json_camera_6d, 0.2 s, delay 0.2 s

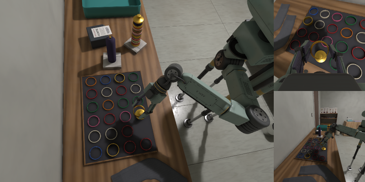R 13 91 762, -56 68 47, -55 -73 39, 59. Base. Camera 841, 9 -41 -91
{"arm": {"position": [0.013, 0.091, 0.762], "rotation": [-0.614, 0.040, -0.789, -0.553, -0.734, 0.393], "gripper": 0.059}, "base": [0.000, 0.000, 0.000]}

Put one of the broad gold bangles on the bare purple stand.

{"arm": {"position": [-0.021, -0.003, 0.754], "rotation": [-0.668, -0.088, -0.739, -0.370, -0.822, 0.433], "gripper": 0.055}, "base": [0.000, 0.000, 0.000]}
